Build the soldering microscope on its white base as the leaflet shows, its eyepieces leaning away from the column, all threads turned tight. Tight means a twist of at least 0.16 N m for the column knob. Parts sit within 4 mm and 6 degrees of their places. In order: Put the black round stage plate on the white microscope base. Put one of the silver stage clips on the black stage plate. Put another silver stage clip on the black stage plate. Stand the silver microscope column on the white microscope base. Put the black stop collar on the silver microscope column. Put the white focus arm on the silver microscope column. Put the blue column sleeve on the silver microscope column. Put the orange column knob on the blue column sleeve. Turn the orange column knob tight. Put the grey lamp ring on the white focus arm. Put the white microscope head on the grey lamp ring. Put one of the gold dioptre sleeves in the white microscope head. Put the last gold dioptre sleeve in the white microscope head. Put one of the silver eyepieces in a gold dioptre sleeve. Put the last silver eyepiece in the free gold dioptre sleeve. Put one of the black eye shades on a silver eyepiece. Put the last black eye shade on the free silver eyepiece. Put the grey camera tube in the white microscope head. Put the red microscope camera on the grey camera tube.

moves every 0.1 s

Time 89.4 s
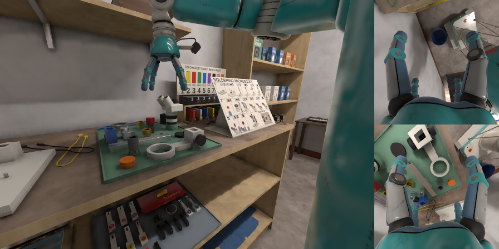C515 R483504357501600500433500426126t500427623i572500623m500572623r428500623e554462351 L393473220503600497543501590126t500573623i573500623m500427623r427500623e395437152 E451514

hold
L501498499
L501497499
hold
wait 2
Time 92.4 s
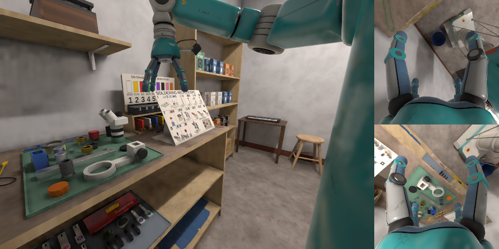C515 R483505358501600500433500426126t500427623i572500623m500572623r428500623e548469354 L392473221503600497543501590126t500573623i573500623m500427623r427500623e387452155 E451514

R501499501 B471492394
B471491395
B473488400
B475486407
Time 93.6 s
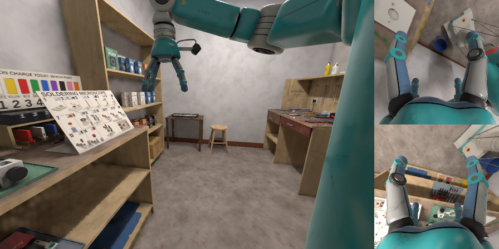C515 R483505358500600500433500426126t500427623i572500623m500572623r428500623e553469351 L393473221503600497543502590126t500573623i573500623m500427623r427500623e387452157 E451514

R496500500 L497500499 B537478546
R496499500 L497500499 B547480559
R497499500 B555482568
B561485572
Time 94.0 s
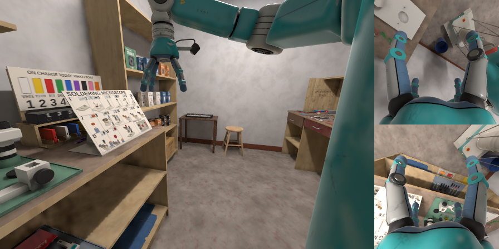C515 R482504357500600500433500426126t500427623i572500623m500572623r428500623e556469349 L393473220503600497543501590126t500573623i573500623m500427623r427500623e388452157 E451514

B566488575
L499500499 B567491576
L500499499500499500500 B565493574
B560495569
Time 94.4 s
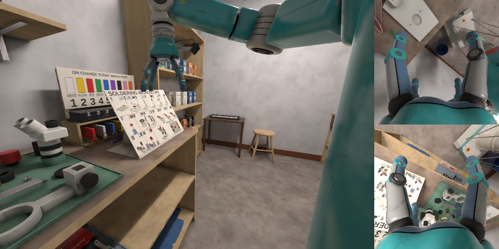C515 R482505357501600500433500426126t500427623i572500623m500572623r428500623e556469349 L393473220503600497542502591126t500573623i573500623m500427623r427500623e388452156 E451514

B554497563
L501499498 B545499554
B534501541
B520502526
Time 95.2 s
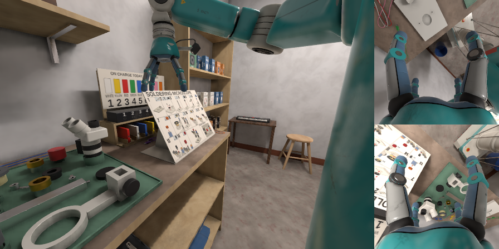C515 R483505357501600500433500426126t500427623i572500623m500572623r428500623e552469352 L393473220504600497543501590126t500573623i573500623m500427623r427500623e387452157 E451514

L499499501
hold
R502498499
hold
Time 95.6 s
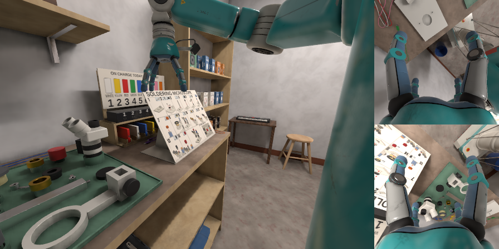C515 R483505357501600500433500426126t500427623i572500623m500572623r428500623e552469352 L393473220503600497543501590126t500573623i573500623m500427623r427500623e387452157 E451514

hold
B500500501
B500500506
B498500514
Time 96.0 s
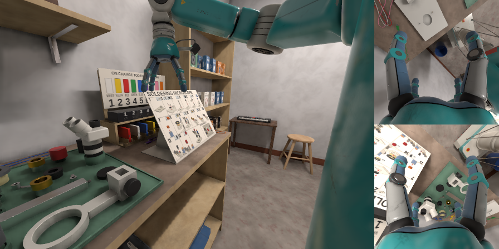C515 R483505357501600500433500426126t500427623i572500623m500572623r428500623e553469351 L393473220504600497543501590126t500573623i573500623m500427623r427500623e387452157 E451514

B497500523
R501498498 L502498497 B497501533
R500498498 B496502540
B495503546
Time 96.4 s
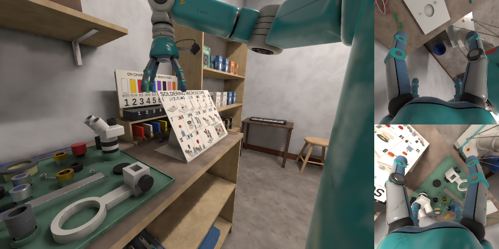C515 R482505357501600500433500426126t500427623i572500623m500572623r428500623e552469352 L393473220503600497543501590126t500573623i573500623m500427623r427500623e387452157 E451514

R499499500 B495504553
B494505560
L500499499 B493507565
R500499499 B493509572
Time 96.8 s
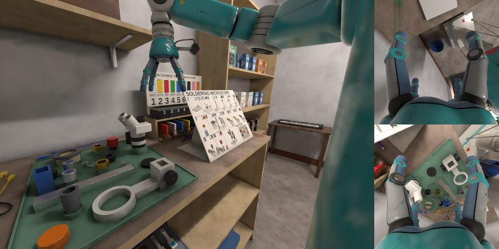C515 R482505357501600500433500426126t500427623i572500623m500572623r428500623e554469351 L392473220503600497543501590126t500573623i573500623m500427623r427500623e385452160 E451514

B493511578
L500499499 B492512584
B492515589
R500498499 B492517594
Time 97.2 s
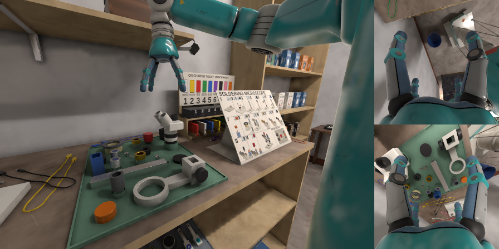C515 R482505357501600500433500426126t500427623i572500623m500572623r428500623e555469351 L392473220503600497543501590126t500573623i573500623m500427623r427500623e385452160 E451514

B493519597
B494521601
R500499500500499500500 L500499499500499500500 B496524602
B497526599
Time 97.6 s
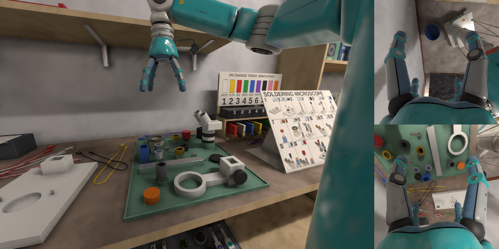C515 R482505357501600500434500425126t500427623i572500623m500572623r428500623e556469350 L392473219503600497542501591126t500573623i573500623m500427623r427500623e384452161 E451514

L499499500 B497529591
B496531587
B496534585
B496536581
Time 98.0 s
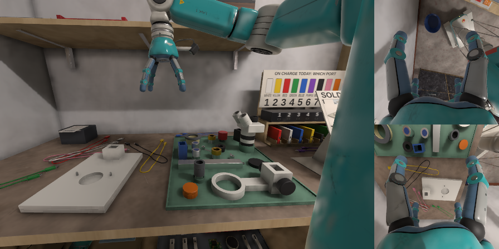C515 R482505357501600500434500425126t500427623i572500623m500572623r428500623e555469350 L392473220503600497542501591126t500573623i573500623m500427623r427500623e385452160 E451514

R499499499 B497538575
B497541568
B497543555
R502499500500501500500 L500499501500501500500 B497546544
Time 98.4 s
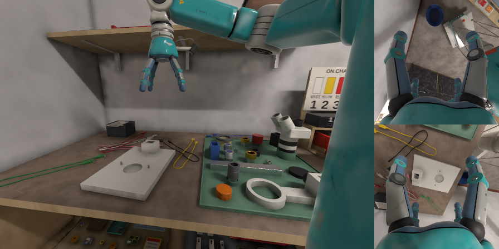C515 R482505357501600500434500425126t500427623i572500623m500572623r428500623e553469351 L392474220504600497542501591126t500573623i573500623m500427623r427500623e386452158 E451514

B496547545
B496549539
B497550533
B498551526
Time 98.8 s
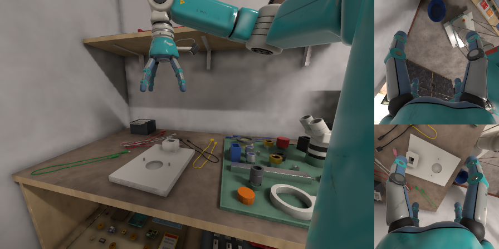C515 R482505357501600500433500426126t500427623i572500623m500572623r428500623e551469352 L392473220503600497543501590126t500573623i573500623m500427623r427500623e386452157 E451514

R500499500 B498553508
hold
L504498501
hold
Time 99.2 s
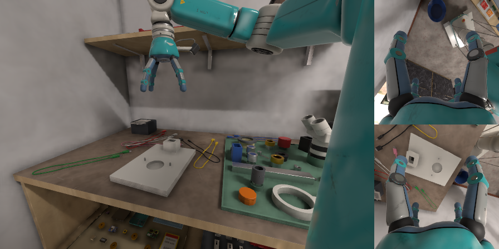C515 R482505357500600500433500426126t500427623i572500623m500572623r428500623e551469352 L392473220503600497543501590126t500573623i573500623m500427623r427500623e386452157 E451514

hold
hold
hold
hold
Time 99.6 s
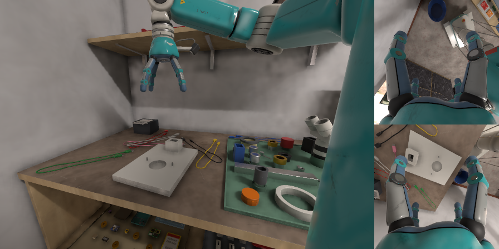C515 R482505357501600500433500425126t500427623i572500623m500572623r428500623e552469352 L392473220504600497543501590126t500573623i573500623m500427623r427500623e387452157 E451514

hold
hold
hold
R513504496500501500500t500502500i498500500m500498500r502500500 B500500500
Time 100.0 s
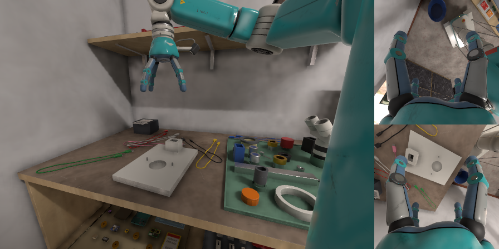C515 R482505357501600500433500426126t500427623i572500623m500572623r428500623e552469351 L392473220504600497543501590126t500573623i573500623m500427623r427500623e387452156 E451514

R526510493500502500500t500511500i489500500m500489500r511500500
R540517492500503500500t500512500i488500500m500488500r512500500
R547523489500503500500t500510499i489500499m500489499r511500499 L501499497
R554522486500502500500t500507499i490500499m500490499r510500499 L502498495
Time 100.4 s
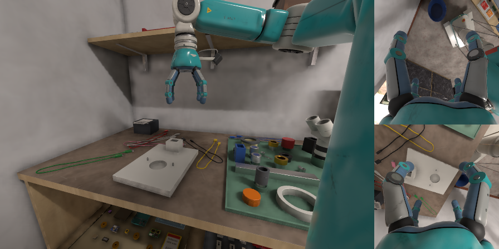C515 R500514353500600500430501428105t500440623i559500623m500559623r441500623e569470349 L392474219504600497543501590126t500573623i573500623m500427623r427500623e387452156 E451514

R559523488500503500500t500506500i489500500m500489500r511500500 L502497498
R558525490499503500500t500505500i488500500m500488500r512500500 L500499502
R557525490499503500500t500506500i488500500m500488500r512500500 L500500502
R558524490500503500500t500507500i495500500m500495500r505500500
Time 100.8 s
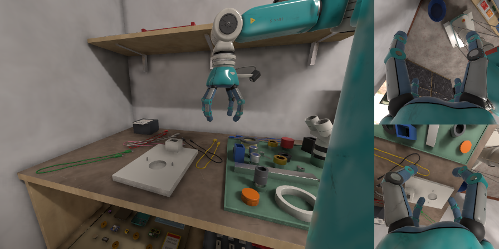C515 R525525348500600500427500431084t500448623i545500623m500545623r455500623e593462336 L392474220504600497543501590126t500573623i573500623m500427623r427500623e387452156 E451514

R558523490500503500500t500508500i495500500m500495500r505500500
R557524490500503500500t500509500
R556524491500503500500t500501500i493500499m500493499r507500499e521475458
R556524491500503500500t500512498i478500495m500478495r522500495
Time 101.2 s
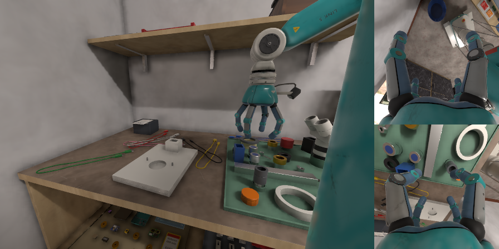C515 R550536344500600500424500435072t500455623i540500623m500540623r460500623e605448317 L392473220504600497543501590126t500573623i573500623m500427623r427500623e387452157 E451514

R556524490500503500500t500503500i496500500m500496500r504500500
R557524490500503500500i506500501m500505501r495500501
R556524490500503500500i511500502m500511502r489500502
R557524491500503499500e503493484
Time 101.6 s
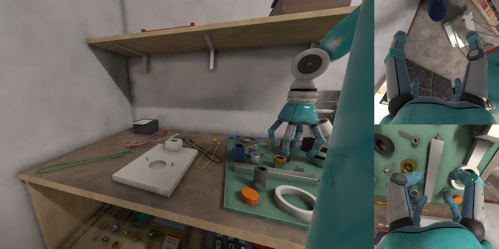C515 R575547340500600500422500438067t500459623i540500623m500540623r460500623e608441304 L392473220504600497543501590126t500573623i573500623m500427623r427500623e387452157 E451514

R557524491500503499500e504498489
R554523491500503500500
R551521491500503500500
R543518492500503499500
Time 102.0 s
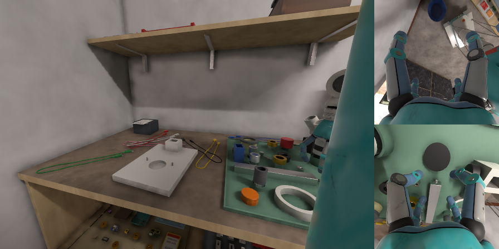C515 R597557336500600500419500442069t500459623i541500623m500541623r459500623e610441301 L392473220504600497543501590126t500573623i573500623m500427623r427500623e387452157 E451514

R534516493500503499500
R521515495
R511513498
R504507499
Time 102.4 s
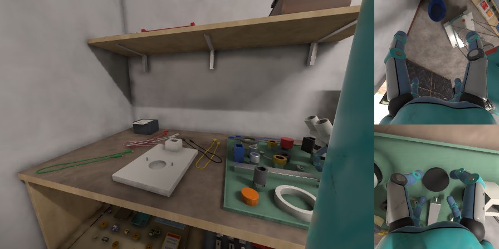C515 R605563334501600500418500443069t500459623i541500623m500541623r459500623e610444304 L392473220504600497543501590126t500573623i573500623m500427623r427500623e387452157 E451514

hold
R500499499
hold
R501500500
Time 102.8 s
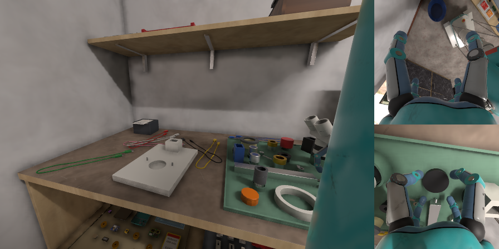C515 R605564334501600500418500443069t500459623i541500623m500541623r459500623e610444304 L392473220504600497543501590126t500573623i573500623m500427623r427500623e387452157 E451514

R502504500
R502508500501500500500
R502509500e501507507
R501508500t500504500i496500500m500496500r504500500
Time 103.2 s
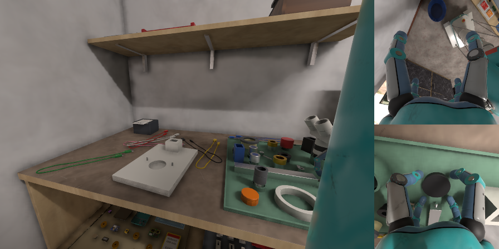C515 R606567334501600500418501443069t500459623i541500623m500541623r459500623e610446307 L392473220504600497543501590126t500573623i573500623m500427623r427500623e387452157 E451514

Rt500505500i495500500m500495500r505500500
Rt500505500i495500500m500495500
Rt500505500i495500500m500495500r505500500
Rt500505500i495500500m500495500r505500500
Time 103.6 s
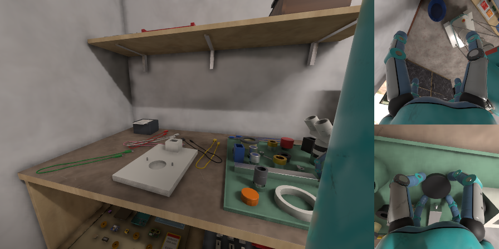C515 R606568334501600500418501443057t500465623i535500623m500535623r464500623e610447308 L392473220504600497543501590126t500573623i573500623m500427623r427500623e387452157 E451514

Rt500505500i495500500m500495500r505500500
Rt500501500i495500500m500498500r502500500
Rt500504499i495500499m500495499r505500499
Rt500509497i487500496m500487496r513500496
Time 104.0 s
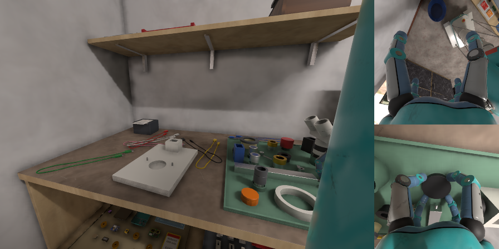C515 R606568334501600500418501443054t500466623i533500623m500534623r466500623e610447308 L392473220504600497543501590126t500573623i573500623m500427623r427500623e387452157 E451514

Rt500515495i480500493m500479493r521500493
R500498500i480500493
R497488500500499500500
R491476500500496500500
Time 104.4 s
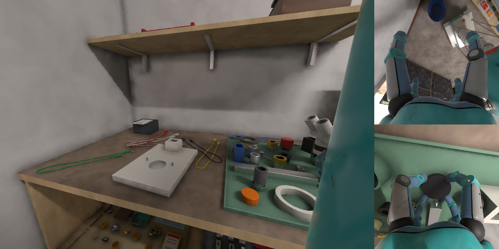C515 R606566334501600500418501443052t500468623i532500623m500533623r467500623e610446306 L392473220504600497543501590126t500573623i573500623m500427623r427500623e387452156 E451514

R477468501500490500500
R462467503500485500500
R449471505500481500500e497492493
R442477507500480500500e498501505
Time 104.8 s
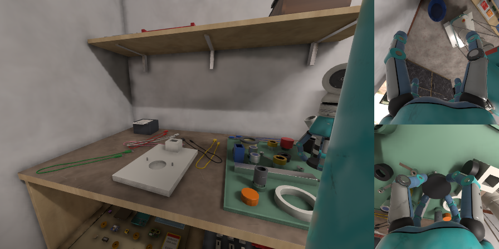C515 R587552336501600501434501425052t500468623i532500623m500533623r467500623e609440300 L392474220503600497543501590126t500573623i573500623m500427623r427500623e387452157 E451514

R438484509500480500500e498509518
R437490509499481500500
R436495509499483500500
R435498510500484501500 L500498500
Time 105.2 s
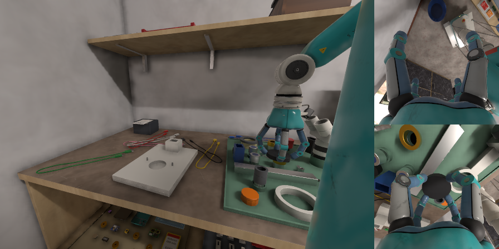C515 R559549340502600500457501410052t500468623i532500623m500533623r467500623e607446312 L392473220503600497543501590126t500573623i573500623m500427623r427500623e387452157 E451514

R436501510500483501500
R436502510500482500500
R437502510500482500500
R436502511500483501500
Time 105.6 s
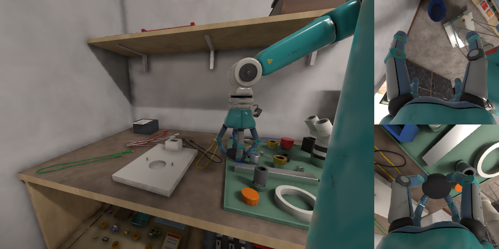C515 R531550345501600500482500402052t500468623i532500623m500533623r467500623e597462333 L392473220503600497543501590126t500573623i573500623m500427623r427500623e387452157 E451514

R436503511500484501500e455537539
R436504510500483500500
R436505511501482500500
R437508511500482500500
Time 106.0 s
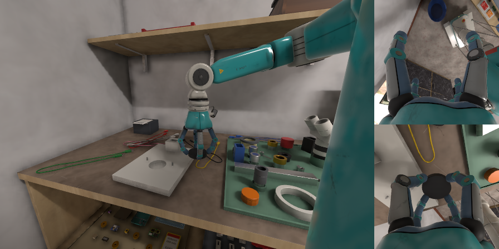C515 R507552350501600500505500400052t500468623i532500623m500533623r467500623e575477348 L392473220503600497543501590126t500573623i573500623m500427623r427500623e387452157 E451514

R439510511500482500500
R442512510500481501500
R450512509501482501500
R460512508501485501500
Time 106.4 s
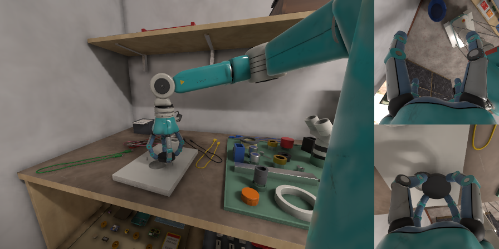C515 R482557354502600500532499405052t500468623i532500623m500533623r467500623e552488353 L392473220504600497543501590126t500573623i573500623m500427623r427500623e387452157 E451514

R475513505501490501500
R487512503500495501500
R496507501500498500500
hold
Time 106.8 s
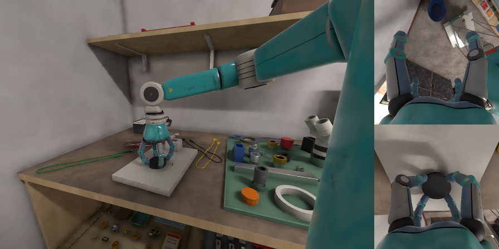C515 R474563356502600500541499409052t500468623i532500623m500533623r467500623e544492352 L392473220504600497543501590126t500573623i573500623m500427623r427500623e387452157 E451514

hold
hold
hold
hold
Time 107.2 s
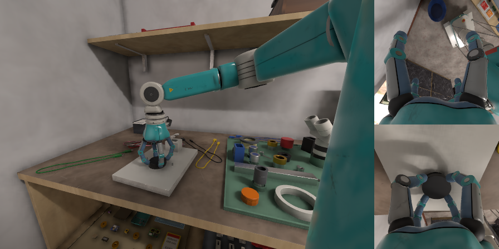C515 R474563356501600500541500409052t500468623i532500623m500533623r467500623e544492352 L392473220504600497543501590126t500573623i573500623m500427623r427500623e387452157 E451514

hold
R501497499
hold
hold
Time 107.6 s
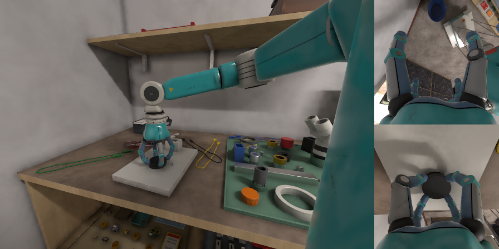C515 R474562356501600500541500409052t500468623i532500623m500533623r467500623e544492352 L392473220504600497543501590126t500573623i573500623m500427623r427500623e387452157 E451514

hold
R500499500500500501500
R498501500
R498502500499500501500
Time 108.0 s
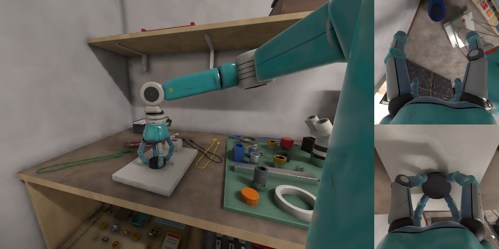C515 R473563356500600500541500409052t500468623i532500623m500533623r467500623e544492352 L392473220504600497543501590126t500573623i573500623m500427623r427500623e387452157 E451514

R499503499499500501500
R500503499
R501503499
R501502499
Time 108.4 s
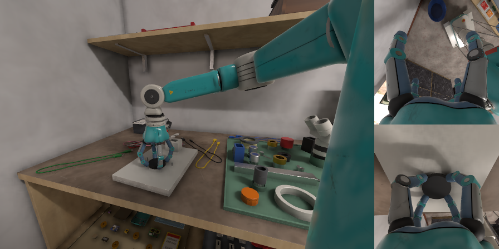C515 R473564356500600499541500409052t500468623i532500623m500533623r467500623e544493352 L392473220504600497543501590126t500573623i573500623m500427623r427500623e387452157 E451514

hold
hold
hold
Rt500507498i490500497m500490497r510500497
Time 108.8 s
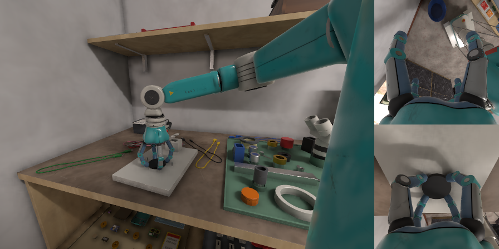C515 R473565356500600499541499409052t500468623i532500623m500533623r467500623e544494352 L392473220504600497543501590126t500573623i573500623m500427623r427500623e387452157 E451514

Rt500501500i499500500m500499500r501500500
Rt500498500i501500500m500501500r499500500
Rt500497500i502500500m500503500r497500500
Rt500497500i503500500m500503500r497500500
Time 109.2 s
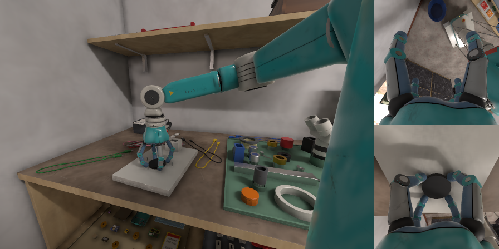C515 R473565356500600499541499409057t500465623i535500623m500535623r465500623e544494352 L392473220504600497543501590126t500573623i573500623m500427623r427500623e387452157 E451514

Rt500497500i503500500m500503500r497500500
R500499500t500497500
Rt500496500i503500500
Rm500502500
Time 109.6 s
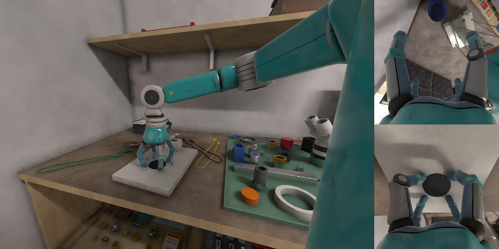C515 R473565356500600499541499409059t500465622i536500623m500537623r463500623e544494352 L392473220504600497543501590126t500573623i573500623m500427623r427500623e387452157 E451514

Rt500495500r498500500
R501494500t500507501i492500501m500492501r508500501
R503486500t500511501i489500501m500489501r511500501
R510481502500498500500t500511500i488500500m500488500r512500500
